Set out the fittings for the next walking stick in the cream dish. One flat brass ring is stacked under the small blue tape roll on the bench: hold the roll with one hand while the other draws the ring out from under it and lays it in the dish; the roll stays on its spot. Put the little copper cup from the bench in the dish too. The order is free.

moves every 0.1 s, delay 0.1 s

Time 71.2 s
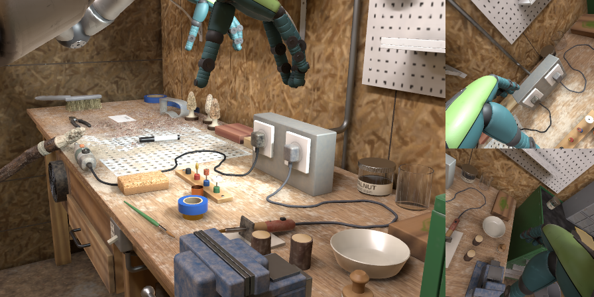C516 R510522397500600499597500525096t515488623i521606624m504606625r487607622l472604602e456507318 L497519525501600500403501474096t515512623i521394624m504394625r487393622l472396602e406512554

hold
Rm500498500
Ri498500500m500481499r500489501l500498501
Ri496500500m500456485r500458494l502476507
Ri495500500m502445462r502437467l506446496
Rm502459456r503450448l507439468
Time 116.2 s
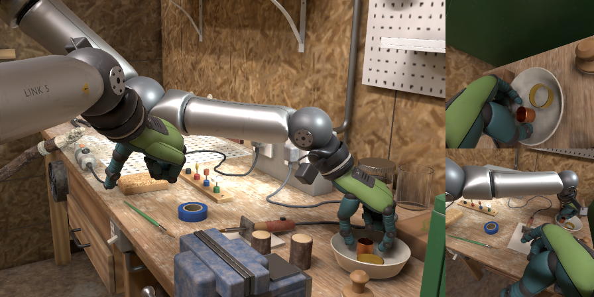C516 R474561413473586543585500553061t515495624i515598626m506544574r490540566l478539560e436519300 L565593432509598519408500539025t515481625i515426626m507456574r490459564l478460557e463543472

L492461503t500514500i500485500l500500502
L485460504t500517500i500483500r500501501
L479463505t500516500i500485500r500501501
L475467506500500501500i500491499
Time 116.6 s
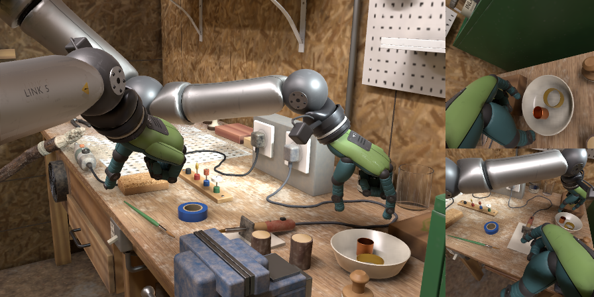C516 R474561413473586543585500553061t515495624i515598626m506544574r490540566l478539560e436519300 L560576434509598519408501539050t515497625i515408626m507456574r490460566l478461559e461544478

L476473506
L481480505
L489489503i500499500
L495495501
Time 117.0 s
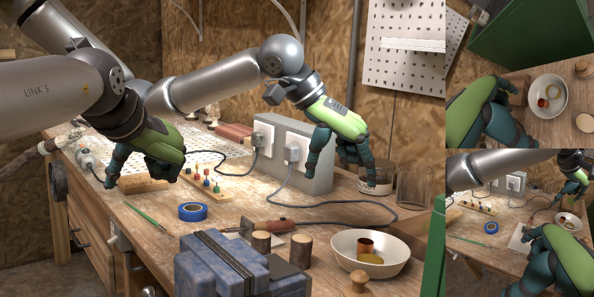C516 R474561413473586543585500553061t515495624i515598626m506544574r490540566l478539560e436519300 L551565436509598519408501539061t515505625i515402625m507456574r490460566l478461559e459546483

hold
hold
hold
hold
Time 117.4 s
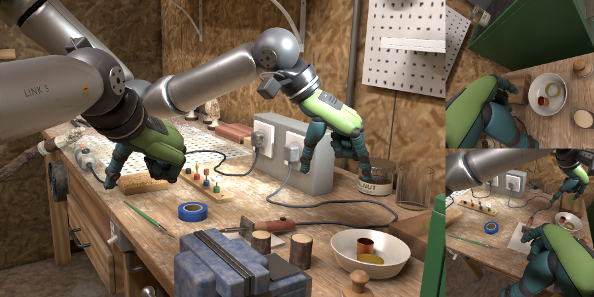C516 R474561413473586543585500553061t515495624i515598626m506544574r490540566l478539560e436519300 L550565436508598519408500539061t515505625i515402625m507456574r490460566l478461559e459546483

hold
hold
hold
hold
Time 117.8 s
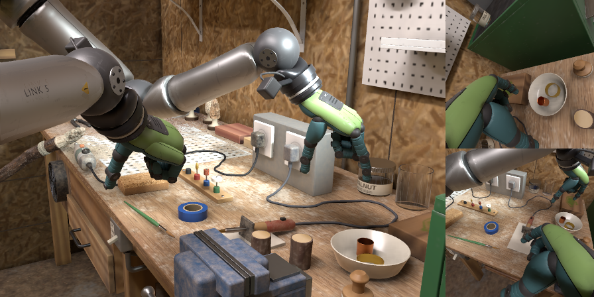C516 R474561413473586543585500553061t515495624i515598626m506544574r490540566l478539560e436519300 L550565436508598519408500539061t515505625i515402625m507456574r490460566l478461559e459546483

hold
hold
hold
hold
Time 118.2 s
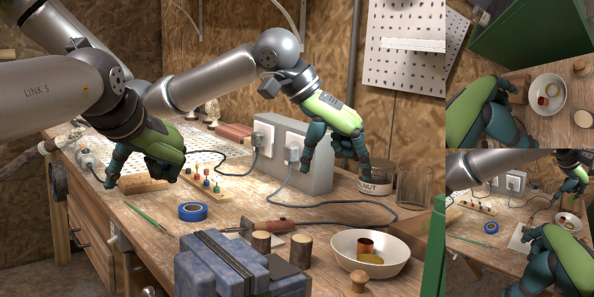C516 R474561414473586543585500553061t515495624i515598626m506544574r490540566l478539560e436519300 L550565436508598519408500539061t515505625i515402625m507456574r490460566l478461559e459546483

done
